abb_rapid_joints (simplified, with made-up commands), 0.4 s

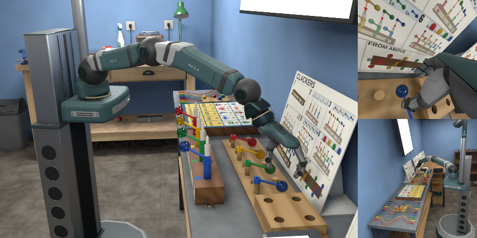R joints 28 67 43 33 -1, 761 -359 83, 0 -1 -100, 89 -46 0, 65, tips 15 7 125, 24 86 125, 7 86 125. Torso joints 618. Base. Camera 657 -1297 541, -19 93 -32, 98 19 -2
MoveAbsJ [28.2,67.2,43.0,32.6,-0.6], v10, fine, tool0;
g_MoveTo 64.7;
Set_thumb [14.9,6.6,124.6];
Set_index [23.7,86.3,125.1];
Set_middle [6.7,86.3,125.3];
Set_torso [618.3];
Set_base [0.0,0.0,0.0];

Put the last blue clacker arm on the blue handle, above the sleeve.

MoveAbsJ [28.2,70.0,42.3,30.4,-0.6], v80, fine, tool0;
g_MoveTo 49.7;
Set_thumb [15.0,13.5,124.6];
Set_index [23.7,76.5,125.1];
Set_middle [6.7,77.4,125.4];
